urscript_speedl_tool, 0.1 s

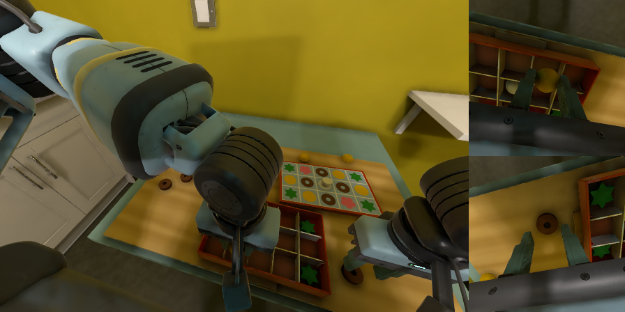R 230 344 77, 1 100 0, -96 1 27, 39. L 5 335 110, 0 100 0, -96 0 27, 32. Base. Head 15 44. Camera 408, 0 69 72, 100 0 0

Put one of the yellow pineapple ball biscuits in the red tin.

speedl(in_tool([0.000, -0.001, 0.056, 0.00, 0.00, 0.00]), a=5) # right
rq_move(166) # right
speedl(in_tool([0.001, 0.000, 0.035, 0.00, 0.00, 0.00]), a=5) # left
rq_move(183) # left
set_base([0.000, 0.000, 0.00])
set_head([0.00, 0.00])
